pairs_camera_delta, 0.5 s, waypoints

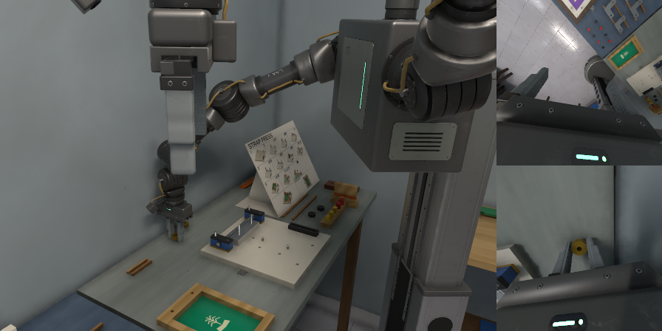R -239 231 1302, -2 93 36, -87 -19 46, 28. L -57 -26 394, -2 93 36, -2 -36 93, 110. Base. Camera 703, 2 -93 -36

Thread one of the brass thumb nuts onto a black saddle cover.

R: position x=+87 y=-66 z=-19 rotation rx=+0.1 ry=-15.8 rz=-6.3 grip=-28 | L: position x=+0 y=-1 z=+1 | base forward=+0 left=+0 turn_left=+0.0
